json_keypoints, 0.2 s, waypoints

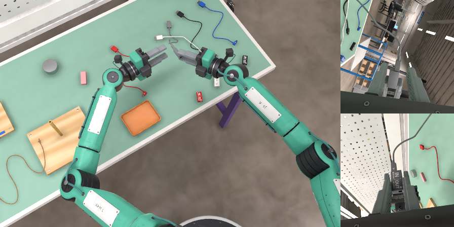R 719 355 1050, 27 93 -24, -12 -21 -97, 19. L 721 425 1039, 73 -68 -1, 17 17 97, 33. Camera 87 295 2162, 34 4 -94, 22 -97 4
{"right": {"points": [686.3, 243.5, 1079.3, 721.5, 359.4, 1069.2, 716.7, 351.1, 1031.4]}, "left": {"points": [633.0, 506.9, 1040.5, 725.1, 429.4, 1064.8, 716.2, 420.6, 1013.5]}}

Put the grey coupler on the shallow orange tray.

{"right": {"points": [682.5, 236.2, 1074.3, 717.9, 346.8, 1042.5, 718.1, 339.6, 1023.9]}, "left": {"points": [641.9, 499.0, 1048.6, 729.2, 412.7, 1052.5, 714.3, 411.5, 1001.9]}}
